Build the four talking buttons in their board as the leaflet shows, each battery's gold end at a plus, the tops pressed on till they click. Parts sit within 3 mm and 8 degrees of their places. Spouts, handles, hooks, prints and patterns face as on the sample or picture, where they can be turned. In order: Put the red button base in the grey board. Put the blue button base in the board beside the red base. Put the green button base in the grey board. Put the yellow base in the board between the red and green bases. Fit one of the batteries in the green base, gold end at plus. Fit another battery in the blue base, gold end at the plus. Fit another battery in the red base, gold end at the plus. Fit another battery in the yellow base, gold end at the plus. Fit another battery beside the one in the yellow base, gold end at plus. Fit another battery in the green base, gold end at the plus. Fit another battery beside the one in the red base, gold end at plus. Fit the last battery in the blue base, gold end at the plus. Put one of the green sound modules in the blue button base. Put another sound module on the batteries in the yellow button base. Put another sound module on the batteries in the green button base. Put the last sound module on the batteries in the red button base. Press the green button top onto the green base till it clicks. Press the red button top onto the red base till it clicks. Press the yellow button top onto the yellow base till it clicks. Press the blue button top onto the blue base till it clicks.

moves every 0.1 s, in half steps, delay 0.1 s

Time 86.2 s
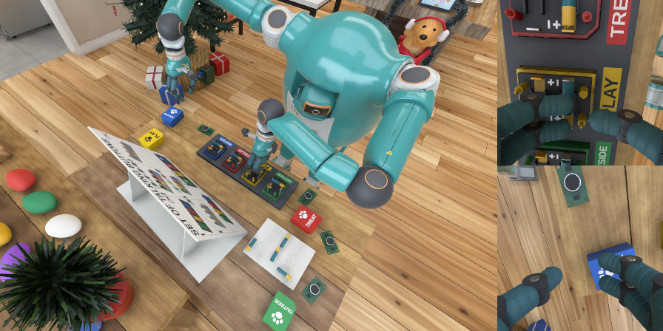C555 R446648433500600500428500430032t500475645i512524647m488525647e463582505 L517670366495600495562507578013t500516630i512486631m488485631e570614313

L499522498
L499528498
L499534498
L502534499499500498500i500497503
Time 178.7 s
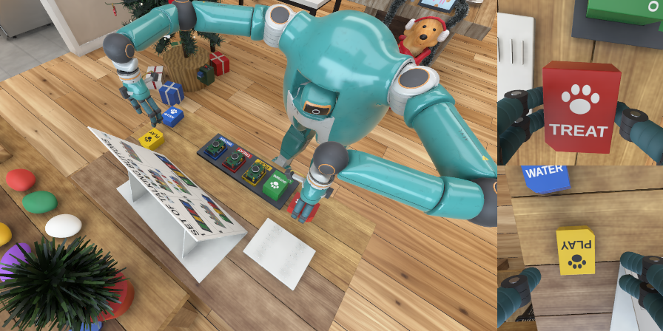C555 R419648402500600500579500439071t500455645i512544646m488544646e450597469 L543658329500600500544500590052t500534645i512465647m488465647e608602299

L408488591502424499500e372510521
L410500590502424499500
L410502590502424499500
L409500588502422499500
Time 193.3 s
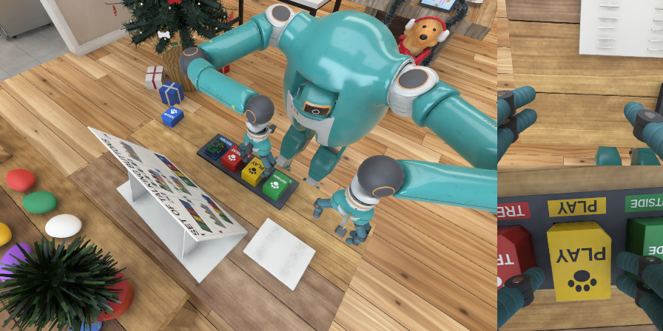C555 R510661362500600500577500436065t500459645i512540647m488540647e463609419 L561647306500600500422500562080t500549646i512452646m488452647e636592302

R452480540502550499500
R430494555500570500500i500503500m500503500
R420502564500580500500
R421502566502582499500
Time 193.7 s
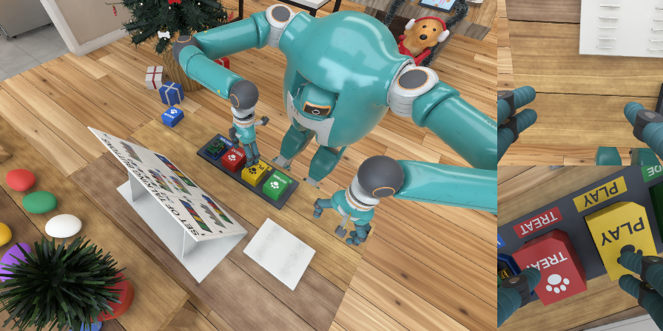C555 R496659373500600499539499408072t500455645i512544647m488544647e455607434 L561647306500600500422500562080t500549646i512452646m488452647e636593302

R421502566502584499500
R422502563500582500500
R420502564500582500500
R420500564502582499500e489478593
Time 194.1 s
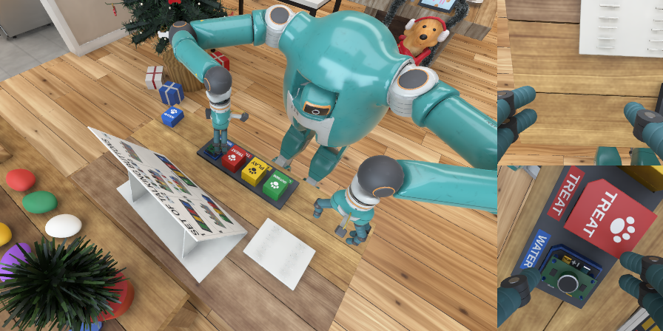C555 R479659387500600499478499402072t500455645i512544647m488544647e450606456 L561647306500600500422500562080t500549646i512452646m488452647e636593302

R420500564502582499500e497474590
R420500564502582499500e502476588
R420500564500582500500
R420504564500582500500
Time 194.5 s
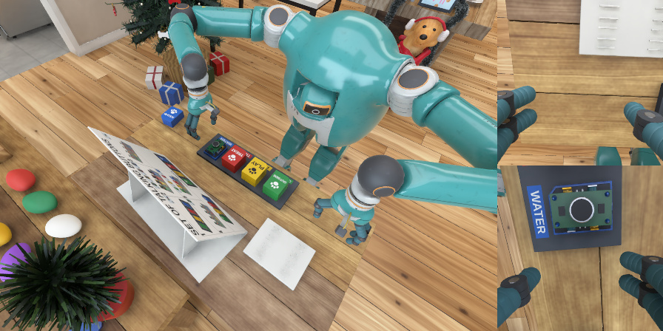C555 R462659402500600500425500433072t500455645i512544647m488544647e450600475 L561647306500600500422500562080t500549646i512452646m488452647e636593302

R422500563500582500500
R422500563502582499500
R420502564502582499500
R420504564500582500500
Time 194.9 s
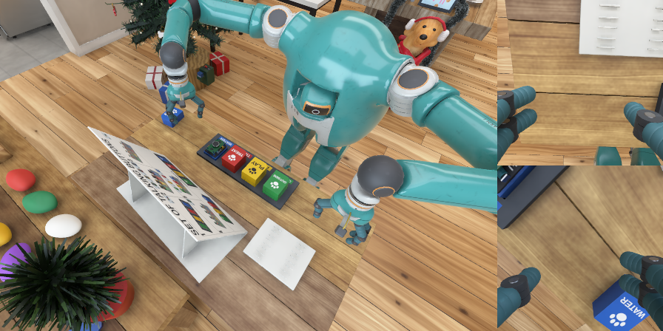C555 R445659416500600500401500490072t500455645i512544647m488544647e454595489 L561647306500600500422500562080t500549646i512452646m488452647e636593302

R420516564500582500500
R425528560500578500500
R445536545500558500500
R466534527501536502500
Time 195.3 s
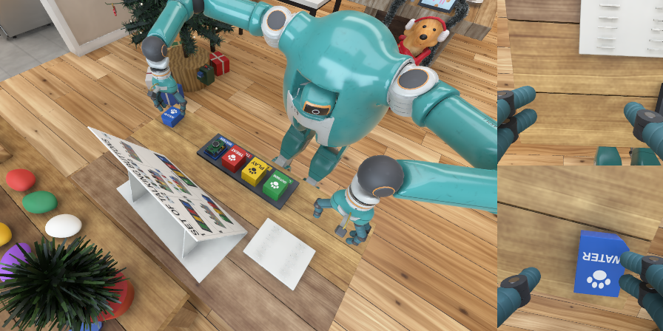C555 R430664428500600499410501543072t500455645i512544647m488544647e457593497 L561647306500600500422500562080t500549646i512452646m488452647e636593302

R484522513503516501500
hold
R500500500500500500500
hold
R500502500
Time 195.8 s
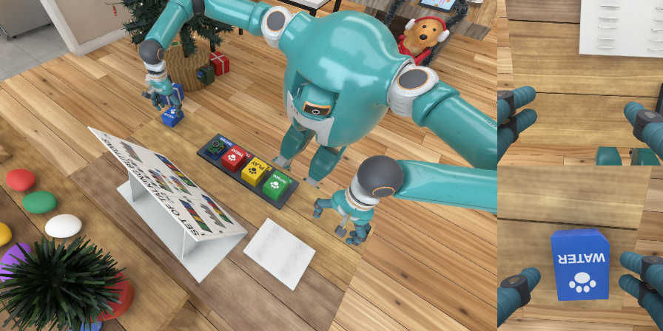C555 R428666430500600500414500550072t500455645i512544647m488544647e457594497 L561647306500600500422500562080t500549646i512452646m488452647e636593302

R502510506
R504518509
R503524507e502498506
R502526504t500503500i500497500m500497500
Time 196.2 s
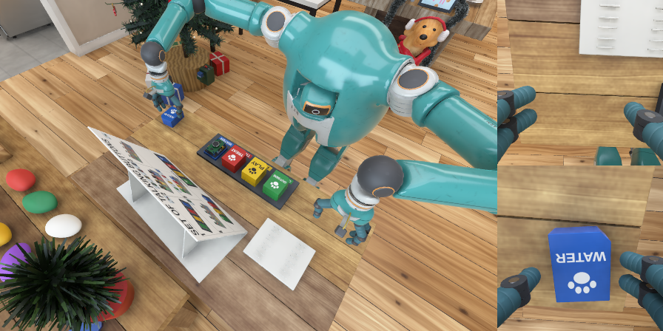C555 R428670432500600500413500550072t500455645i512544647m488544647e457594498 L561647306500600500422500562080t500549646i512452646m488452647e636593302

R499522503t500507500i500495500m500495500
R498518501t500503500i500497500m500497500
R500514500t500505500i500495500m500495500
R502508499t500505500i500495500m500495500
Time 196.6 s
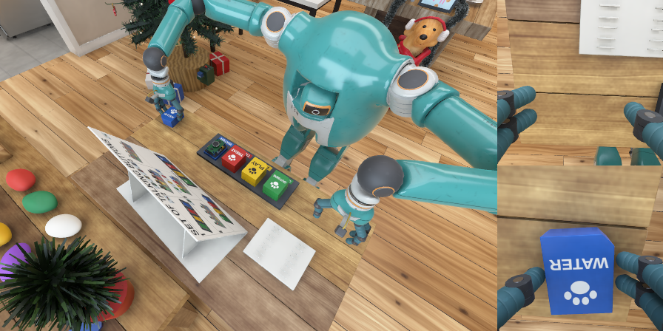C555 R428674432500600500413500550063t500460646i512540647m488540647e457596497 L561647306500600500422500562080t500549646i512452646m488452647e636593302

Ri500495500m500495500
Rt500505500i500495500m500495500
Rt500500499i500499500m500495500
Rt500510499i500493499m500493499
Rt500521495i500485497m500486497
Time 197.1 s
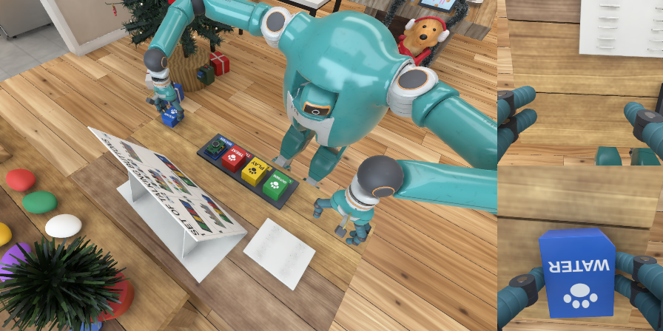C555 R428674432500600500413500550054t500464645i512535647m488535647e457596497 L561647306500600500422500562080t500549646i512452646m488452647e636593302

R500494500t500529492i500479495m500480495
R500484500500498500500i500479495m500479495
R507472495500488500500t500528491i500477494m500477494
R514462488500474500500
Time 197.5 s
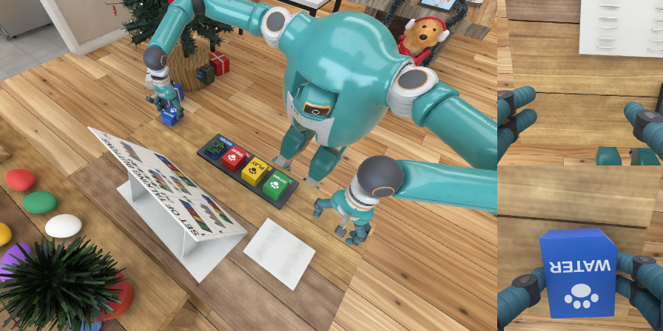C555 R429671432500600500412500547052t500466645i512535647m488535647e457595498 L561647306500600500422500562080t500549646i512452646m488452647e636593302

R526452474500450500500
R539446464500430500500
R546452459500420500500
R546464459500416500500
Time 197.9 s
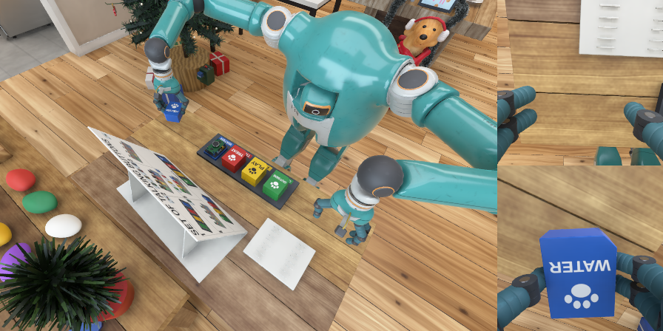C555 R438660423500600500400500494052t500466645i512535646m488534647e456593495 L561647306500600500422500562080t500549646i512452646m488452647e636593302

R546480459500416500500e489502474
R546494459500418500500
R546500459500418500500
R546500459500418500500
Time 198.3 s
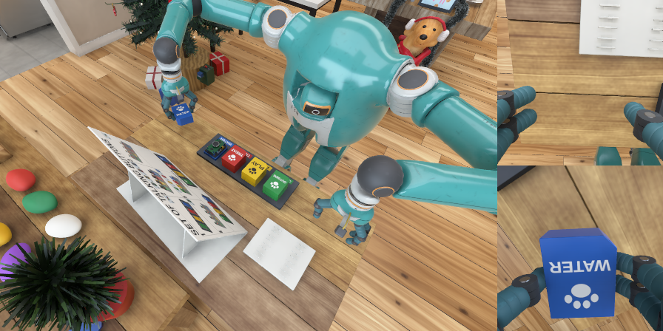C555 R446658415500600500418500443052t500466645i512535646m488534647e453595489 L561647306500600500422500562080t500549646i512452646m488452647e636593302

R546500459498416501500
R546500459498418501500
R546500459500418500500
R545500457500418500500
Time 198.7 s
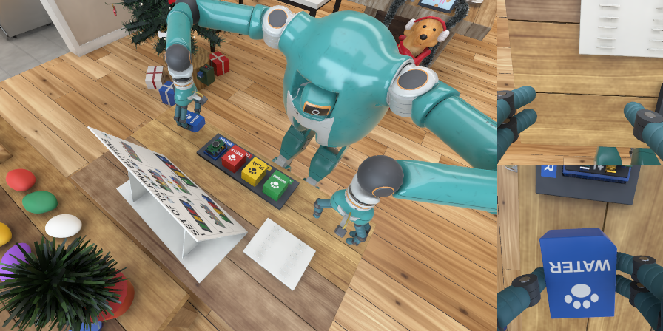C555 R457658405500600500475500403052t500466645i512535646m488534647e451599480 L561647306500600500422500562080t500549646i512452646m488452647e636593302

R546500459500418500500e492510451
R546500459500416500500
R544498460500418500500
R546500459500418500500
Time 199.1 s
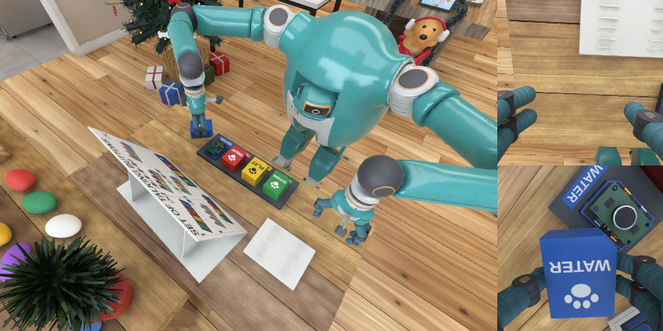C555 R467658396500600500536500407052t500466645i512535646m488534647e449602469 L561647306500600500422500562080t500549646i512452646m488452647e636593302

R546500459498418501500
R543500463500420500500
R531500472500440500500
R520500481500464500500
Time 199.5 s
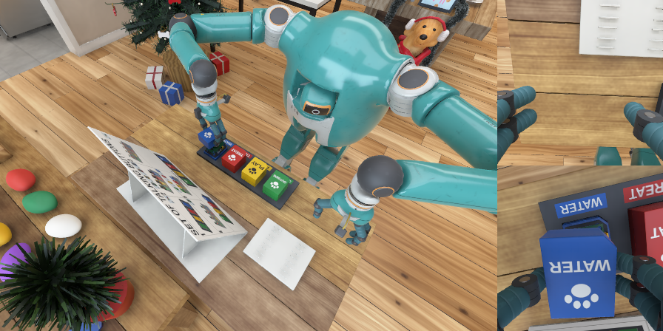C555 R475658389500600500575500434052t500466645i512535646m488534647e449605459 L561647306500600500422500562080t500549646i512452646m488452647e636593302

R510500492500482500500
hold
hold
hold
hold
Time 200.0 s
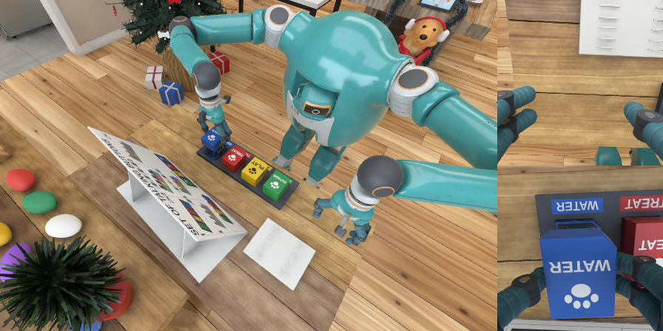C555 R476658388500600500580500440052t500466645i512535646m488534647e450605457 L561647306500600500422500562080t500549646i512452646m488452647e636593302

R501516502
R499530503
R501536502
R500532500
